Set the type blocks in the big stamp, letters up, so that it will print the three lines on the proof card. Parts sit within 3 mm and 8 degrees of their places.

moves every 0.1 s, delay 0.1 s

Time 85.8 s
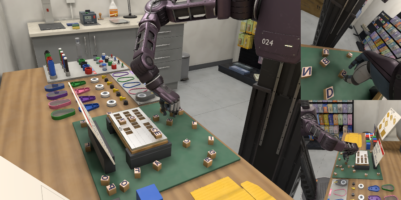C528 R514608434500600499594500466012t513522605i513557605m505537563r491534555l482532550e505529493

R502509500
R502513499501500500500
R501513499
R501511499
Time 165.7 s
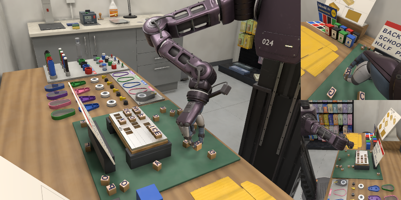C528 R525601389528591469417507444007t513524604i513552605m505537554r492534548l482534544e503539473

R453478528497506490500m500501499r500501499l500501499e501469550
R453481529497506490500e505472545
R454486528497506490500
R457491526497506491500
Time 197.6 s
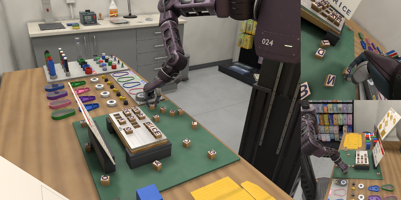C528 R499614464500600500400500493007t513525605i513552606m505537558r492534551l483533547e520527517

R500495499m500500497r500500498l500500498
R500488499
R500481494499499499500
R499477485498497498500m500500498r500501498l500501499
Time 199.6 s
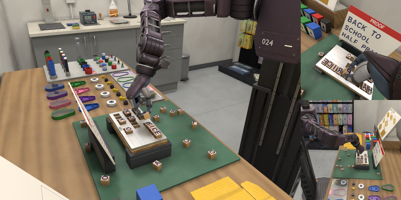C528 R492593411531594486413522455008t513525605i513552606m505538553r492535547l482535543e504523492

Rt502515496r500501500
hold
hold
R500500500
R500501500
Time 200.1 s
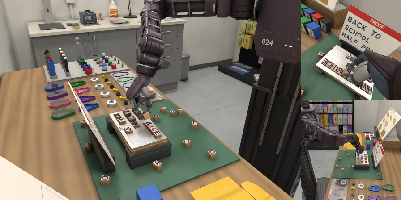C528 R492593412531594486413522455008t513525605i513552606m505538553r492536547l482535543e504523492

R500505500
R502508500
R503509499e499501497
R504508499
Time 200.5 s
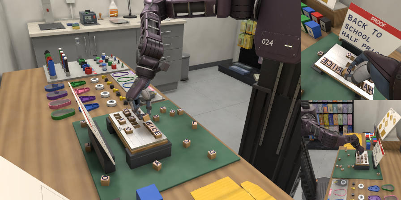C528 R492595412531594486413522455008t513525605i513552606m505538553r492536547l482535543e504524492

R503506499
R501504499
R498502501
R497501501501500502500
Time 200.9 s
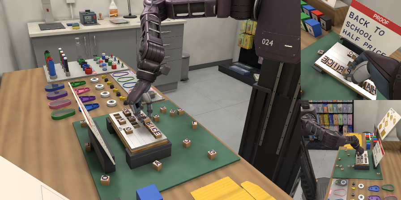C528 R492598411531594486413522455008t513525605i513552606m505538553r492536547l482535543e504525490

R501502500505500510500
R506502498508499518500
R508503496509500522500
R507503496508500521500
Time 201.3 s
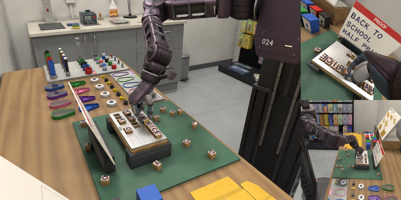C528 R493599411512599495411509456008t513524605i513552606m505538553r492536547l482535543e503526486

R506503497505500514500
hold
R502501500501500501500
hold
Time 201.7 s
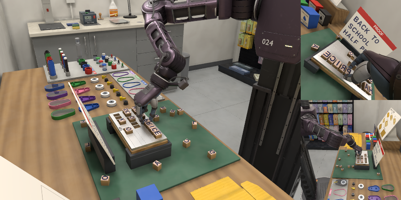C528 R493600411500600500410500456008t513525605i513552606m505538553r492536547l482535543e502529483

hold
hold
Rt501508498i501493498
Rt501500500i500499500
Rt500498500i500502500
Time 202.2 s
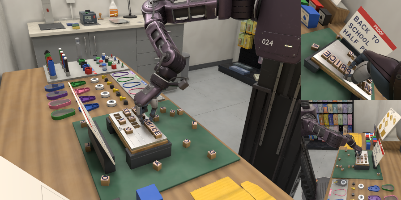C528 R494600411500600500410500456008t513524605i513552606m505538553r492536547l482535543e502529483

Rt500496500i500504500
Rt500494499i500507499m500500502r500500501l500500501
Rm500499505r500499504l500500503
Rt499499500i499503500m500498506r500499503l500499503
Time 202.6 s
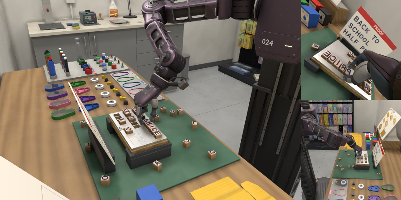C528 R493600411500600500410500456016t513520605i513557606m505538553r492536548l482535543e502529483

Rm500499506r500498505l501498505
Rm500500505r500500503l500499503
Rt500501500m500500502r499501503
Rm500500502r500500502l500500501
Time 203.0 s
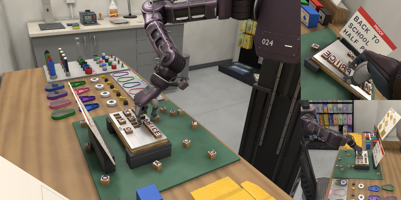C528 R494600411500600500410500456016t512519605i512560606m505537560r492534553l482533548e502529483

Rr500499502l501499502
Rr500499502
R501498499m500500501
R501492499
R500485499
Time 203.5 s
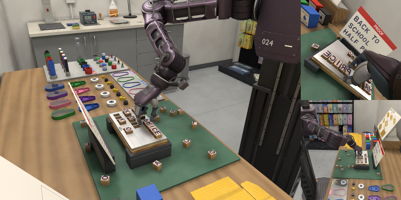C528 R493599411500600500410500456016t513520605i512559606m506536562r492534555l482533550e502528483

R499482494502497500500e498487498
R497483488504493501500
R494488478508487501500
R491493469510482502500
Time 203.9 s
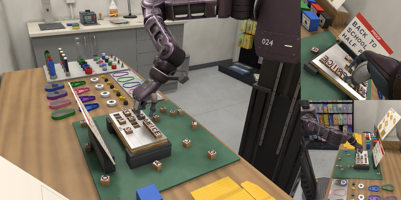C528 R493594409499600503412501453016t513520605i512559606m506536562r492534555l482533550e502524481

R489497461513477504500
R488500456514474506500
R488504456514472507500e501493450
R488507458513472508500e504495452
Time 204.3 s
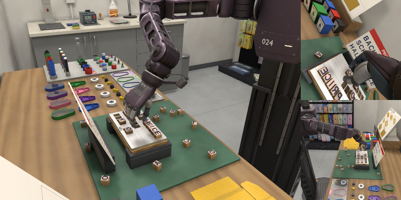C528 R487592393490597520433508427016t513520605i512559606m506536562r492534555l482533550e500520461

R489511462512473509500e506501458
R491516465510474509500e508506461
R491521465510473511500
R490523464509471513500
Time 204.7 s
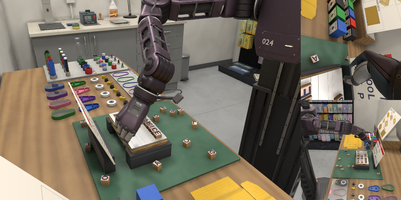C528 R482596380473592528458515410016t513520605i512559606m506536562r492534555l482533550e502521448

R492524466508472513500
R492522470506474511500
R493518478504481509500
R494514487503487506500
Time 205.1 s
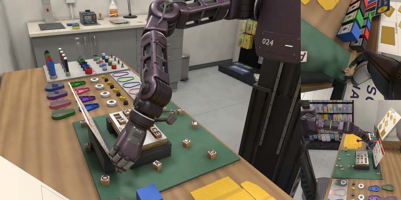C528 R477606365446581522494523403016t513520605i512559606m506536562r492534555l482533550e508529432

R496509494501493504500e504513496
R498505498e501511501
R499503501
hold
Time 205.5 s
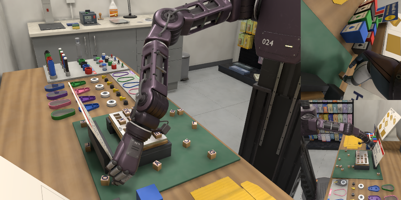C528 R474610362441578519502524403016t513520605i512559606m506536562r492534555l482533550e510533432

hold
hold
hold
R506493502500501499500
R511486505500501497500
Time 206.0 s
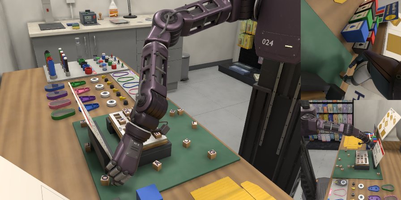C528 R474610363441578519502524403016t513520605i512559606m506536562r492534555l482533550e509533432

R516477513498502494500
R520472520498503492500
R523470525497504491500
R525472527497504490500
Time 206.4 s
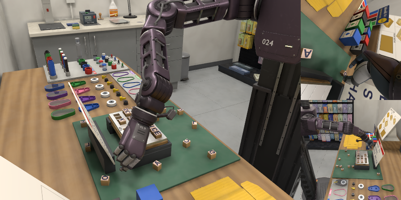C528 R482599369450584518500521402016t513520605i512559606m506536562r492534555l482533550e504524442

R525477528497503489500
R526482529497503489500e492485533
R528488531497503489500
R529492533497503489500
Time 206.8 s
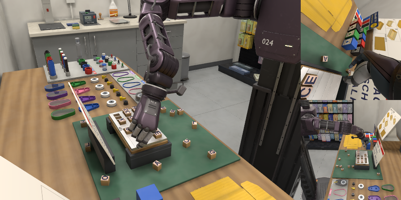C528 R493592381463591515499516401016t513520605i512559606m506536562r492534555l482533550e500518456

R532497537497503488500
R536498540497504487500
R538499542497504487500
R538500543496503487500e505504546
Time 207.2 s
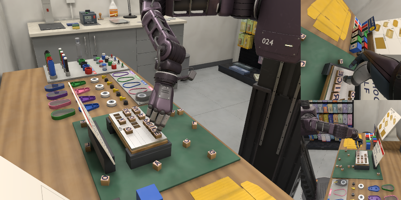C528 R506591396479597512496512401016t513520605i512559606m506536562r492534555l482533550e500520474

R536501542496503487500
R535502539496502487500
R533506536497502488500
R531510534497502489500
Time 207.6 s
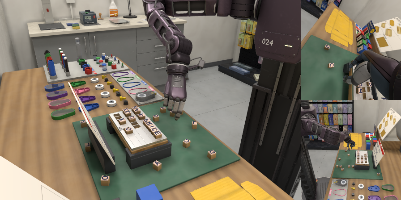C528 R519592410494600507495507400016t513520605i512559606m506536562r492534555l482533550e503521487

R528515532497502489500
R525518528497502490500
R523523526497502490500
R522524524497501491500
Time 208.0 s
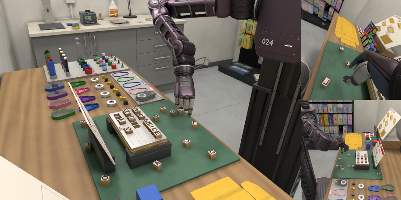C528 R531599423510600502493502400016t513520605i512559606m506536562r492534555l482533550e510527504

R517521518497501493500
R511517512498500495500
R505512506
R502507502500500499500
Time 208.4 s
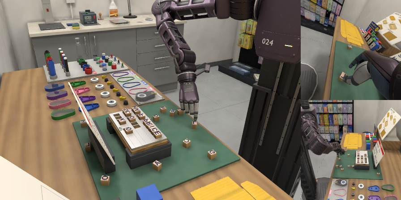C528 R536607429517599499492500400016t513520605i512559606m506536562r492534555l482533550e513530508

R501503499
hold
hold
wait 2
R501505499
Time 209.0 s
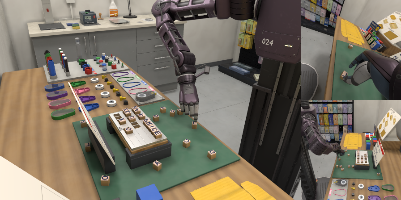C528 R536607429517598499492500400016t513520605i512559606m506536562r492534555l482533550e513530508

R501510499500499500500
R501514499
R501513499
R501511499
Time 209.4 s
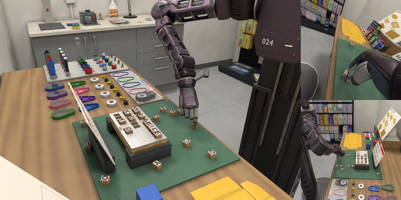C528 R536611429518598499493500400016t513520605i512559606m506536562r492534555l482533550e512532506

R501507499
hold
R501501500
hold
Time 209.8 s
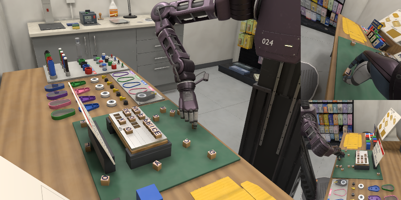C528 R536614429518598499493500400016t513520605i512559606m506536562r492534555l482533550e512534505

hold
Rt500506500i501492500
hold
Ri501492500
Rt500501499i500495499
Rt500506498i500492497r500500499
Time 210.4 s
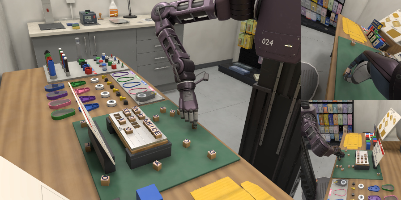C528 R536614429518598499493500400009t513524605i513554606m506537562r492534555l482533550e512534505

Rt501511497i502488496m500500497r500500497l500500498
Rt501516495i502486495
Rl501500498
Rm500500497r500500498l501500498
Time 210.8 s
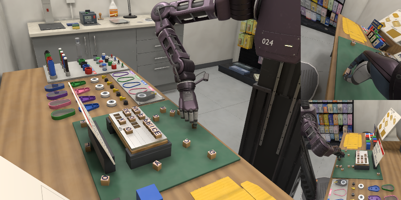C528 R536614429518598499493500400008t513524604i513552605m506537560r492534553l482533548e512534505

Rt501514496r500500498
Rm500500497r500500498l500500498
hold
R501496499m500500497r500500498l500500498
R501489499
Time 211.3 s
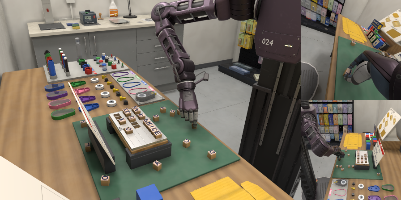C528 R536614429518598499493500400007t512524604i513552605m506537556r492534551l482533546e512534505

R497483499501502501500e499487503
R491480498502505501500m500501498r500501498l500501499e500486505
R483480497502511502500e502488507
R475482495503517503500e503493506
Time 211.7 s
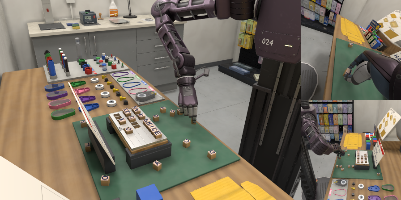C528 R534607429517599499488501401008t512524604i513552605m506537554r492534549l482533544e513529507

R466483494505522504500
R459484493506526504500t502514496r500501499l500501499
R455484492507529504500
R453483491507530503500
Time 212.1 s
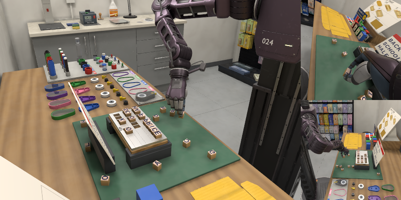C528 R519601427512599501458506410008t513524604i513552605m506538553r492535548l482534544e512527507

R453483492508530502500
R453483492508530502500
R456486492507527501500e488491478
R461489493506524501500e489492477
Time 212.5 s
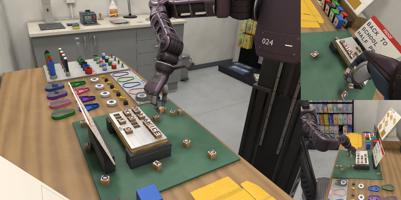C528 R500594424512599507425514436008t513524604i513552605m506538553r492535547l482535543e508525499

R469493494505519501500e492497482
R477498496504514500500e494499485
R486501498503509500500e496499490
R494503499e498500495
